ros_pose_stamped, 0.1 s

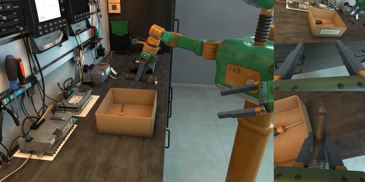R 314 -390 134, 22 -26 -94, -90 -43 -9, 28. L 338 65 204, 34 -83 -43, -79 -51 35, 80. Camera 876 368 519, -53 -73 -43, -81 59 -1
right_pose: {position: {x: 0.3140, y: -0.3898, z: 0.1337}, orientation: {x: 0.830, y: -0.529, z: 0.167, w: 0.053}}
right_gripper: {position: 0.0284}
left_pose: {position: {x: 0.3383, y: 0.0649, z: 0.2039}, orientation: {x: 0.783, y: -0.321, z: 0.375, w: 0.379}}
left_gripper: {position: 0.0800}

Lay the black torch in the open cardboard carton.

right_pose: {position: {x: 0.3225, y: -0.3789, z: 0.1342}, orientation: {x: 0.872, y: -0.460, z: 0.165, w: 0.043}}
right_gripper: {position: 0.0012}
left_pose: {position: {x: 0.3382, y: 0.0651, z: 0.2039}, orientation: {x: 0.782, y: -0.321, z: 0.376, w: 0.379}}
